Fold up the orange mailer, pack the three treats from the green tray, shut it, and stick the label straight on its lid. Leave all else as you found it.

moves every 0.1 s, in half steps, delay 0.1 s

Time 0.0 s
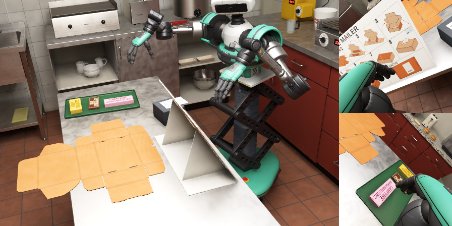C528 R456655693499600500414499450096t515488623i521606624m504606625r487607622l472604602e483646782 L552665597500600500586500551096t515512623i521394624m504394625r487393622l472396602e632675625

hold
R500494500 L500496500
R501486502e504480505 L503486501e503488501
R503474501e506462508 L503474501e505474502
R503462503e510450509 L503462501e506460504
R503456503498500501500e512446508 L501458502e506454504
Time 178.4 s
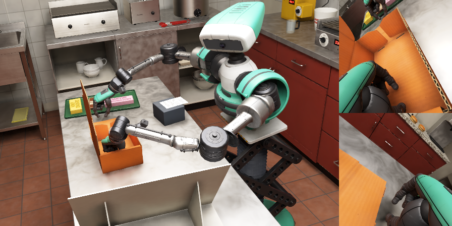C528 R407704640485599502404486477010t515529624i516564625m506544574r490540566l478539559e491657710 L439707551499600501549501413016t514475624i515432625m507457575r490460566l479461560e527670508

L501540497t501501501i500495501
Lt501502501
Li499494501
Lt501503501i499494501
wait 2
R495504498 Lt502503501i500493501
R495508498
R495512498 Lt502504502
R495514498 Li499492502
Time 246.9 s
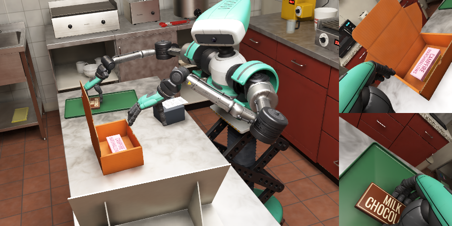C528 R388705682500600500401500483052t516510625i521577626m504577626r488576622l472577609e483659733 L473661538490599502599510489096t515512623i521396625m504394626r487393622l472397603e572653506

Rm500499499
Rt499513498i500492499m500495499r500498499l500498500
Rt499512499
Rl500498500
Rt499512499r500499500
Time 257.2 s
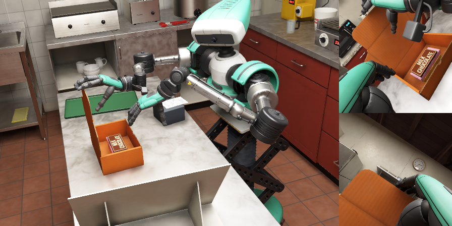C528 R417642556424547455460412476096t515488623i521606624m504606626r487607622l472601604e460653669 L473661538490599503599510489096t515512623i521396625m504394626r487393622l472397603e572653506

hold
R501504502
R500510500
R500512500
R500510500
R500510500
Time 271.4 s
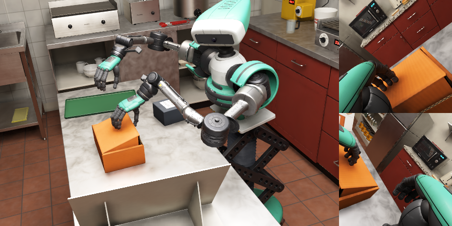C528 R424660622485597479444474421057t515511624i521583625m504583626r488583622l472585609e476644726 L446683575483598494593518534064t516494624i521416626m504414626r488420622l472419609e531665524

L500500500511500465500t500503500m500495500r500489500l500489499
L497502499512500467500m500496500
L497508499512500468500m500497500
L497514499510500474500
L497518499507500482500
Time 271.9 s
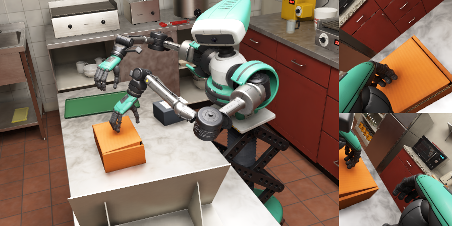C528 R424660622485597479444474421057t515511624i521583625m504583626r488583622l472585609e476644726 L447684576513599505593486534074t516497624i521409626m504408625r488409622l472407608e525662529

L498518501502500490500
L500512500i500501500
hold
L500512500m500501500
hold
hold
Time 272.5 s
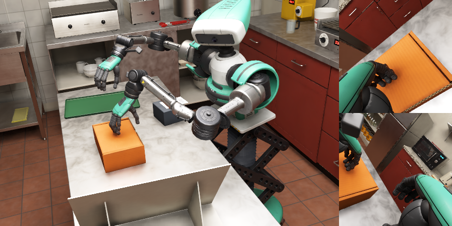C528 R424660622485597479444474421057t515511624i521583625m504583626r488583622l472585609e476644726 L447686576518598507592481534074t516497624i521409625m504408625r488409622l472407608e524662531

hold
Lm501501501
hold
R497500499 Li501501500
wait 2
Lm500501501
hold
L501492497t499495500i500506500m500505500r500504500l500505501
L501458493503502497500
L497436484502510499500t500495500i500506500m500505500r500505500l500505501
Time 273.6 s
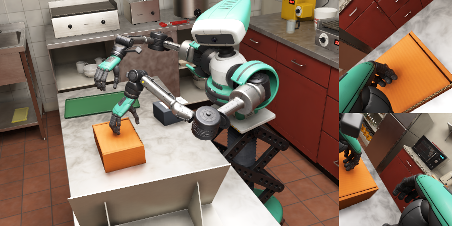C528 R424661622485597479444474421057t515511624i521583625m504583626r488583622l472585609e476644725 L447685576519598506592480533071t515497624i521411625m504410626r488410622l472409608e523662531

L497444473503524501500t500495500m500504500r500505500l500503500
L497466464503534501500t500493500i500504500m500502500
L495482459503538501500t500499500i500501500m500502500r500502500
L493486455503538503500t500494500i500503500m500502500
L493488455505538502500t500501500i500499500m500501500
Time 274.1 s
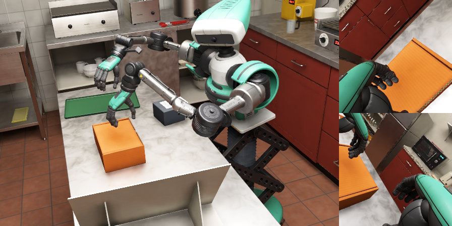C528 R424660621485597479444474421057t515511624i521583625m504583626r488583622l472585609e476644725 L446674568520598504597480512056t515488624i521418625m504416625r488417622l472415609e525658528

L494488457504536500500
L494490457503536501500
L494488457503538503500e509492492
L496488456503538503500e506488493
L496488456503538501500
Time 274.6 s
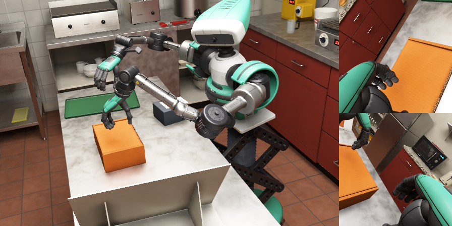C528 R424660622485597479444474421057t515511624i521583625m504583626r488583622l472585609e476644725 L444671557519598501596482477057t515489624i521417625m504417625r488417622l472415609e528657526

L496488456503538501500
L494488457503538503500
L494488457503538503500
L494488457503538501500
L494488457503538501500
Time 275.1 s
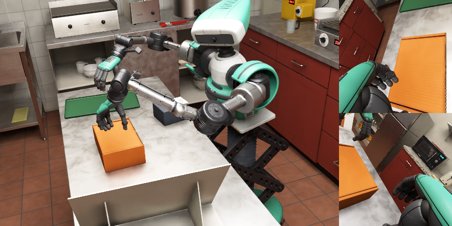C528 R424661621485597479444474421057t515511624i521583625m504583626r488583622l472585609e476644725 L442668545517599498582485445057t515489624i521417625m504417625r488417622l472415609e527654527

L496492467503530501500
hold
L500498496
hold
hold
R500494500 L501494502
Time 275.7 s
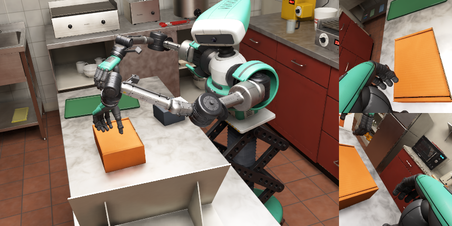C528 R424660621485597479444474421057t515511624i521583625m504583626r488583622l472585609e476644725 L441666538516599497570486430057t515489624i521417625m504417625r488417622l472415609e523649531

R503480501e499498498 L503480501e496490511
R504462500498500501500e498496495 L503462503e494474522
R503448501e498490490 L503448503499500503500e495458528
R503446501e499482487 L503444503e496448530
R503452501e500478489 L503452501e498444529
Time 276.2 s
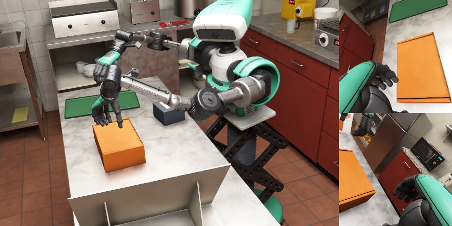C528 R424653621485596478444473421057t515511624i521583625m504583626r488583622l472585609e476643724 L442658538515599496570487430057t515489624i521417625m504417625r488417622l472415609e522644535

R500456500e501476488 L500456500499500498500e498440529
R497458499e502474490 L499460498e498440529
R499458498e501474488 L498458501e499438527
R500462500e501478488 L500462500e500440526
R500466500e503482488 L500466500500500500500e499440527
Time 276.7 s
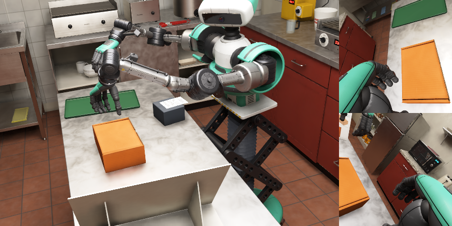C528 R424640622485596478444474421057t515511624i521583625m504583626r488583622l472585609e476636721 L442646538515599496570486430057t515489624i521417625m504417625r488417622l472415609e522628542

R497474499e503488488 L500478500e500448524
Re501504487 Le498470516
R499502498 L497500499500500500500
R500506500502500499500
hold
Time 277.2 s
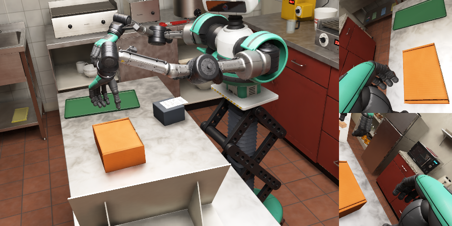C528 R424636621485596479444474421057t515511624i521583625m504583626r488583622l472585609e477635718 L442641538516599496570486430057t515489624i521417625m504417625r488417622l472415609e521618547

hold
L503496501
B498503495
B494508486
B488515474
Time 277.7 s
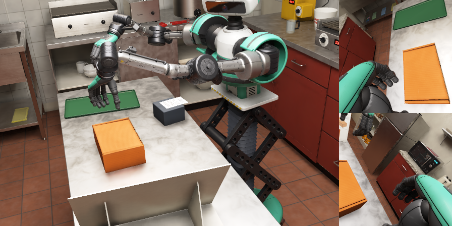C528 R424636622485597479444474421057t515511624i521583625m504583626r488583622l472585609e477635718 L441641538516599496570486430057t515489624i521417625m504417625r488417622l472415609e521618547

B483523463
B479530452
B476535443
B473538436
B472542431
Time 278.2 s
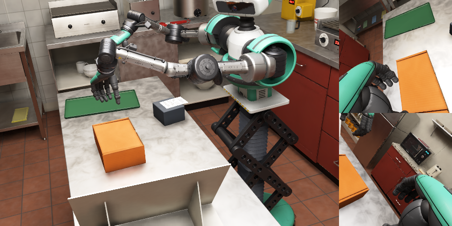C528 R437635635482597481433474430057t515511624i521583625m504583626r488583622l472585609e503635723 L442641550515599494559486420057t515489624i521417625m504417625r488417622l472415609e522618546

B471544428
B470545427
R500498496 B470544428
B471542431
B473539436
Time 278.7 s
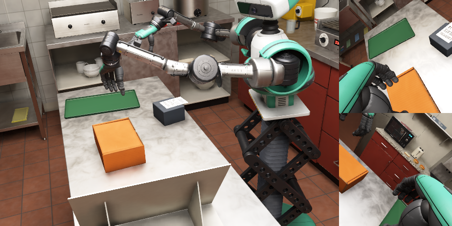C528 R464635653478597487417474450057t515511624i521583625m504583626r488583622l472585609e551635721 L446641570513599490536486408057t515489624i521417625m504417625r488417622l472415609e523618546

B476535443
B480529451
B484523461
B488516473
B493509485
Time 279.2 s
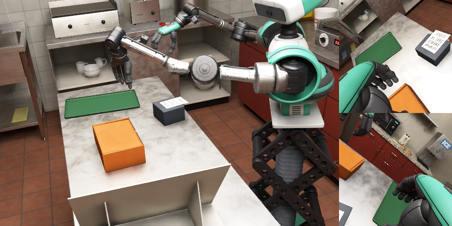C528 R487635661475597492409474468057t515511624i521583625m504583626r488583622l472585609e585635711 L453640583511599488517486402057t515489624i521417625m504417625r488417622l472415609e524618545

hold
hold
hold
hold
hold
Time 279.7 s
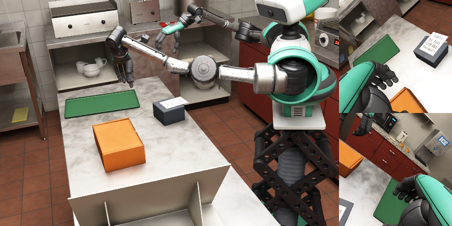C528 R490636663475597492408474470057t515511624i521583625m504583626r488583622l472585609e590635709 L454641586510599488514486402057t515489624i521417625m504417625r488417622l472415609e524618545

hold
hold
hold
hold
R519534487495496513500t500505500i500494500m500494499r500495500l500496500 L495512463500488500500
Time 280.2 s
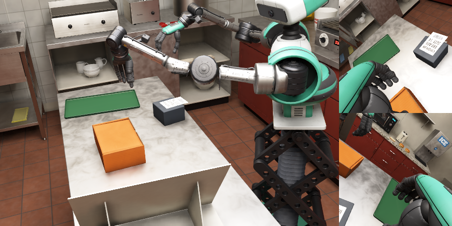C528 R490635663475597492408474470057t515511624i521583625m504583626r488583622l472585609e590635709 L454641585510599488514486402057t515489624i521417625m504417625r488417622l472415609e524618545

R541566473489492525500t500510500i500489500m500489499r500489500l500490500 L489524424500476500500
R552582464487488530500t500512500i500488500m500488500r500488500l500489500 L489532405500470500500
R552580464487488530500t500504500i500498500m500499500r500494500l500495500 L491530406500470500500
R549582468487488530500t501514497i500494499m500497499r500497500l500496500 L489532406500472500500
R545580469486490528500t500502500i500498500m500498500 L487532412500472500500
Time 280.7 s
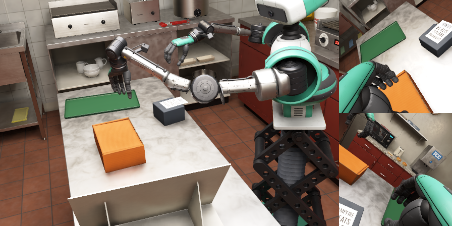C528 R499651656458589482418454466036t515521625i521572625m504572625r488572622l473575610e610639714 L452647568512599490533486407057t515489624i521417625m504417625r488417622l472415609e523631530

R538570472489490525500t500507499i500496500m500496500 L489526424499476498500
R533556475491492519500t501515496i499491498m500494499r500499500 L490522437499480498500
R530550478492492517500t500497500i500500501m500499500 L491518445500482500500
R522536486494494511500i500502501 L492524436498480501500
R510518493t499489503e510510498 L490528422498476501500
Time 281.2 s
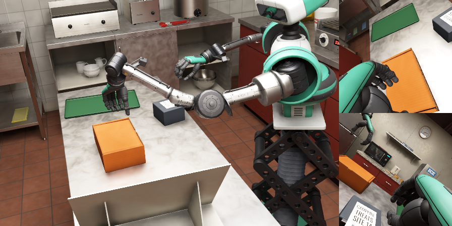C528 R508667649442576470432435465017t516535622i521565624m504568624r488571622l473572610e624639715 L449653549515599493552486416057t515489624i521417625m504417625r488417622l472415609e526638519

Re500500500 L489530411500472500500
L488532409500472500500
R500500500500500500500m500501500 L491524434500480500500
L496508471
hold
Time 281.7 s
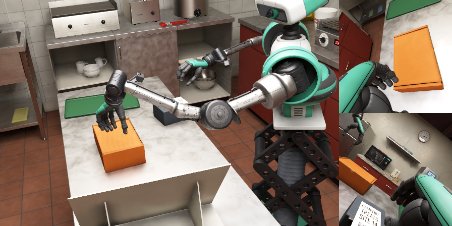C528 R509670647441574469434433465031t515524625i521570626m504569625r488570622l473572610e625641714 L446661528516599497569486429057t515489624i521417625m504417625r488417622l472415609e530642509

L502498504498500501500
hold
hold
hold
hold
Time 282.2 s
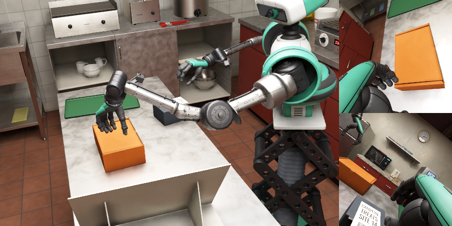C528 R509670648441574468434433465031t515524625i521570626m504570625r488570622l473572610e625641714 L446661528516599496570486430057t515489624i521417625m504417625r488417622l472415609e530643508

hold
R503498501 L498500501
L498500501
R502500499
hold
hold
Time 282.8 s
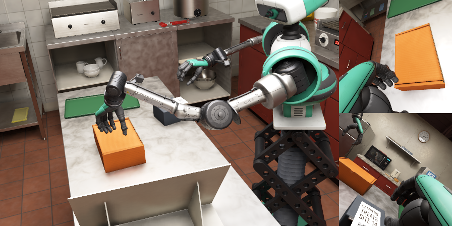C528 R509669648441574468434433465031t515524625i521570626m504570625r488570622l473572610e625641714 L446661528516599496570486430057t515489624i521417625m504417625r488417622l472415609e530642509

hold
Re496490502
Re495482504
R500498500
Re495484502
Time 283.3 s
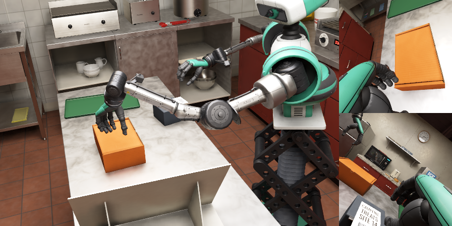C528 R509670648441574468434433465031t515524625i521570626m504570625r488570622l473572610e624639715 L446661528516599496570486430057t515489624i521417625m504417625r488417622l472415609e530642509

hold
R500498500e493480503
Re493482503
hold
hold
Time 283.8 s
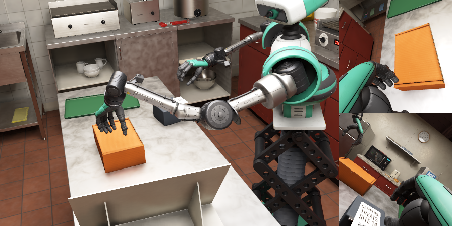C528 R509669648441574469434433465031t515524625i521570626m504570625r488570622l473572610e623635716 L446661528516599496570486430057t515489624i521417625m504417625r488417622l472415609e530642509

Re498492501
hold
hold
hold
R500506496498498505500
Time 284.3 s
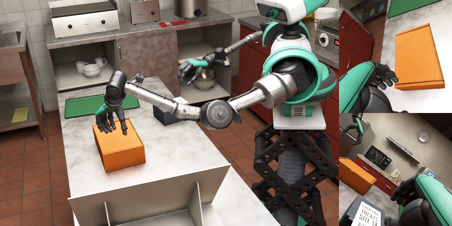C528 R509669648441574468434433465031t515524625i521570626m504570625r488570622l473572610e623634716 L446661528516599496570486430057t515489624i521417625m504417625r488417622l472415609e530642509

R503512497495498509500
R505518502495500509500
R505514496493498510500
R505514491494498511500e521566482
R505518507496502511500
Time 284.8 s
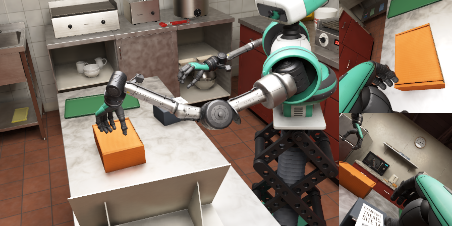C528 R510672646437568464440427467031t515524625i521570626m504570625r488570622l473572610e626643714 L446661528516599496570486430057t515489624i521417625m504417625r488417622l472415609e530642509

R506522508496502511500
R507528512494502511500e559646406
R510532513493504514500
R510536513491504515500
R509542505489500520500
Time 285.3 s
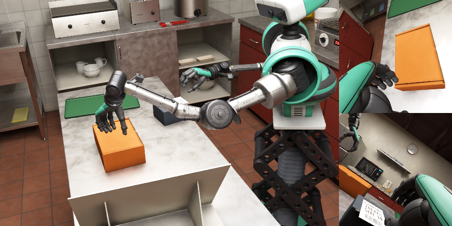C528 R512679649429559462448419472031t515524625i521570626m504570625r488570622l473572610e638673696 L446661528516599496570486430057t515489624i521417625m504417625r488417622l472415609e530642509

R505548502488500523500
R498548495492500517500
R486542489496500506500
R479526487
R475510487
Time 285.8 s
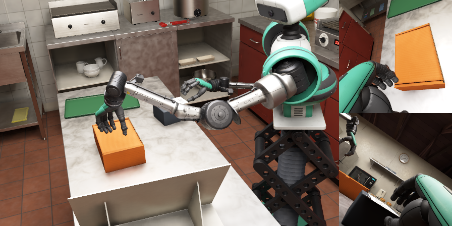C528 R510690648422547458459412478031t515524625i521570626m504570625r488570622l473572610e640691667 L446661528516599496570486430057t515489624i521417625m504417625r488417622l472415609e530642509

R472500486
R474500485
R484498489
hold
hold
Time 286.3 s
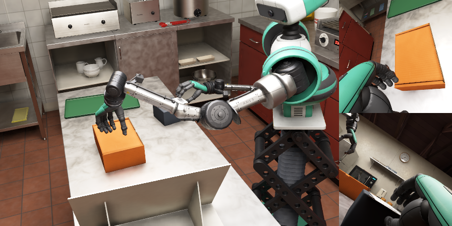C528 R505691645422547458458412478031t515524625i521570626m504570625r488570622l473572610e634693667 L446661528516599496570486430057t515489624i521417625m504417625r488417622l472415609e530642509

Rt500504500i500496500m500498500r500497500l500497500
Rt500506500i500494500m500495500r500494500l500495500
Rt500506500i500494500
Rt500506500i500494500m500495500r500494500l500495500
Rt500505500i500494500m500495500r500494500l500494500
Rt500505499i500494499m500495500r500494500l500494500
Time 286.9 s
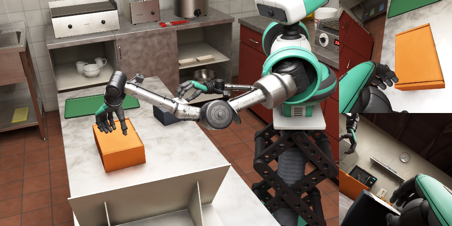C528 R505691645422547458458412478019t515530625i521563626m504565625r488564622l473567610e634693667 L446661528516599496570486430057t515489624i521417625m504417625r488417622l472415609e530642509

Rt500505499i500494499m500495500r500494500l500494500
Rt500505500i500494500m500495500r500494500l500494500
Rm500495500r500494500l500494500
Rt500503500i500495500m500495500r500494500l500494500
Rt500505500i500496500m500495500
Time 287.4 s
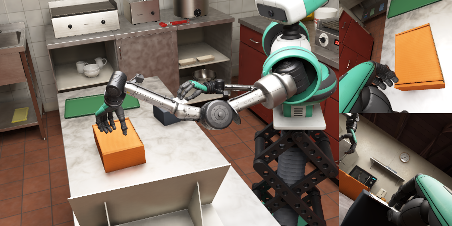C528 R505691645422547458458412478004t515537625i521554626m504557625r488555622l473558610e634693667 L446661528516599496570486430057t515489624i521417625m504417625r488417622l472415609e530642509

Rt500505500i500499500m500495500
Ri500498499m500498500l500498499
Rt500507497i500494498m500499499r500497499l500495500
Rt501512495i499491497m500498498l500496500
Rt502515493i499489496m500496497r501496498
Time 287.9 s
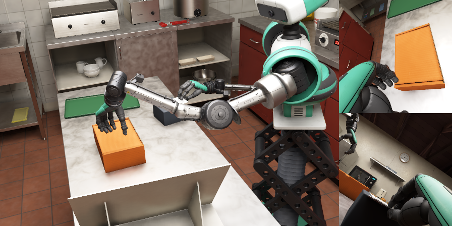C528 R505691645422547458458412478000t515538625i521553626m504554626r487552623l472552609e634693667 L446661528516599496570486430057t515489624i521417625m504417625r488417622l472415609e530642509

Rt501514494i499491496
Ri499491496
Rt501513495
Rr500498499
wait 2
R507480506
R513456510e513488525
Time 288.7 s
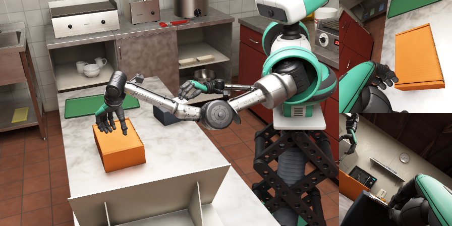C528 R505691645422547458459412478000t515540624i521552626m504553624r488551622l473549610e634693667 L446661528516599496570486430057t515489624i521417625m504417625r488417622l472415609e530642509

R516436511e515482539
R514426507
R509416505t501508497i499492497m501497499
R498414496t501506499i500493498
R470444467500502500500m501498499
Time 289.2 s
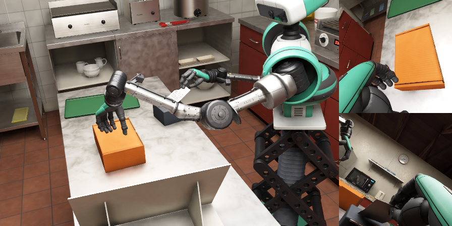C528 R508674647422547458458412478000t515542623i521551625m504553625r488549621l473549609e636687680 L446661528516599496570486430057t515489624i521417625m504417625r488417622l472415609e530642509

R444478437i500494498
R436494430499504503500t501508497
R441498436t501509496i499493497m500496498e399438558
R445500439500504500500t502511495i498492496e399450533
R438502433502504499500e396474502
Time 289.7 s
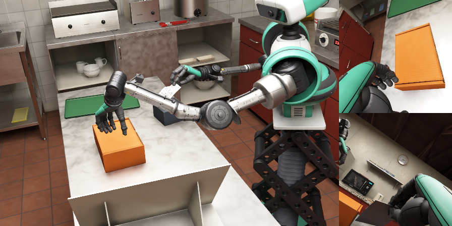C528 R496667633421546460458411479000t515541624i522551626m504554625r488549621l473549609e616672699 L446661528516599496570486430057t515489624i521417625m504417625r488417622l472415609e530642509

R431504423502504499500t502511496i499492497e396494476
R427500418502504499500e399504459
R428500416502504499500e404508446 L498508510
R428500416500504500500e409508437 L496524535
R429500418500504500500 L492540556
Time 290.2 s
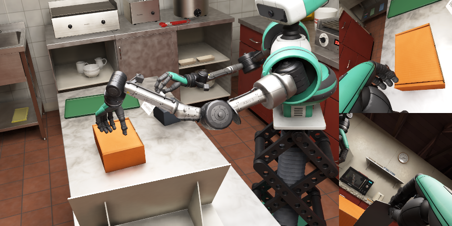C528 R478667615420547463457412481000t515541623i522551625m504553625r488549621l473549609e590670693 L446662529516599496570486430057t515489624i521417625m504417625r488417622l472415609e530643509

R429500418502504499500 L490546566
R429500418502504499500 L492538556
R430498415500504500500e433498407 L496522530
R431498412501504502500e436488404
R429498413501504502500e441480399
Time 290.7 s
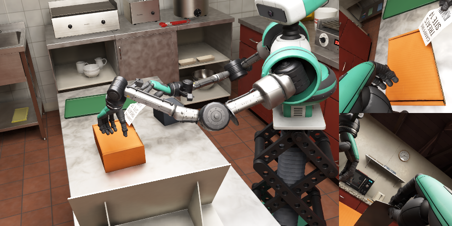C528 R458667595418547467456412483000t515541623i522551625m504553625r488549621l473549609e571671672 L444671542516599496570486430057t515489624i521417625m504417625r488417622l472415609e529647515

R430498415500504500500
R430500415e453466383
R442500427502502499500e458454400
R470500456502502499500e475466443
R493500484
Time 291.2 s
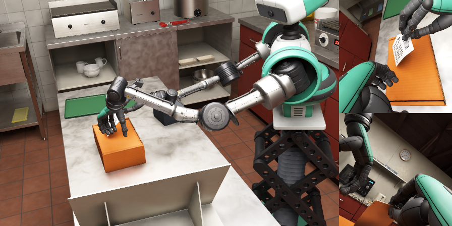C528 R440667575417547469456412484000t515541623i522551625m504553625r488549621l473549609e557663645 L444671542516599496570486430057t515489624i521417625m504417625r488417622l472415609e529647515

Rt502509497i499493497
Rt501506499i499494498
hold
Rm500497499 L500500500
R500500496t501507498
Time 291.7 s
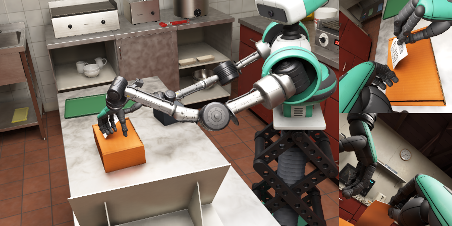C528 R439667573417547470456412484000t515541624i521551626m504553625r488549621l473549609e556661643 L444671542516599496570486430057t515489624i521417625m504417625r488417622l472415609e529647515

L500500500
hold
R502500499
hold
R500500500
